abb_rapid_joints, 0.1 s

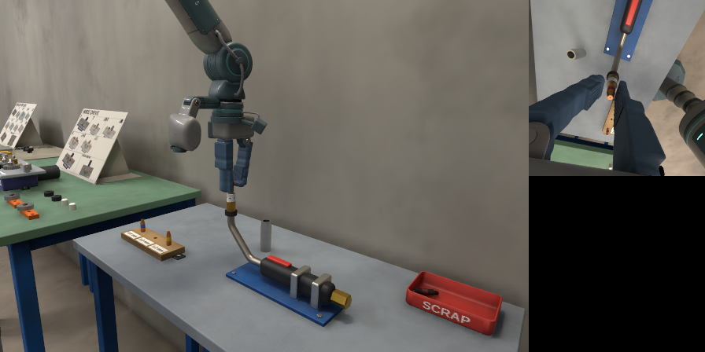R joints 9 37 103 0 39 -104, 571 -90 187, 0 0 -100, -100 -8 0, 21. Torso joints 254. Camera 130 -625 369, 70 68 -22, 70 -71 2
MoveAbsJ [9.4,37.0,103.3,-0.2,39.5,-103.8], vmax, fine, tool0;
g_MoveTo 21.3;
Set_torso [254.0];

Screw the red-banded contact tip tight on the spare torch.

MoveAbsJ [9.6,37.5,102.4,-0.8,40.3,-134.7], vmax, fine, tool0;
